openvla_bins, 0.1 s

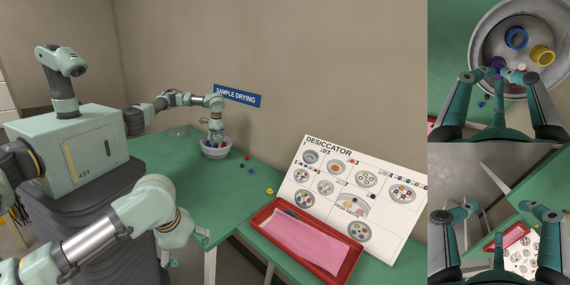R -74 265 550, 16 68 72, 45 -69 56, 80, tips 0 -48 147, 41 24 147, -42 24 147. L 11 0 1193, -2 89 45, -18 -45 88, 10, tips 0 12 146, 11 -7 146, -13 -6 146. Base. Camera 616, 3 -90 -44

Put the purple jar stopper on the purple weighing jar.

128 128 128 128 128 128 144 128 128 128 128 128 128 128 128 128 128 129 129 128 128 128 0 128 128 128 128 128 128 128 128 128 128 128 128
